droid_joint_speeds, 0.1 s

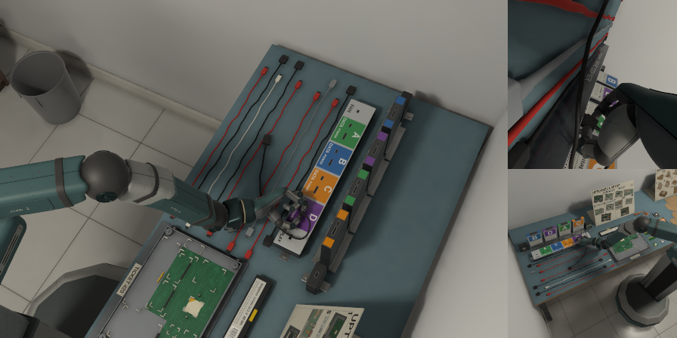R joints 62 87 70 -56 -73, 379 -667 53, -16 -94 -32, 97 -20 11, 8, tips 21 30 107, 18 61 108, 6 45 63. Torso joints 768. Base. Camera -157 -789 1431, 41 18 -89, 27 -96 -7

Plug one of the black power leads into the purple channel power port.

[0.01, -0.06, 0.06, 0.00, 0.00, 1.00, -0.013, 0.001, -0.008, 0.000, 0.000, 0.000, 0.000, 0.000, 0.000, 0.000, 0.000, 0.000, 0.00]
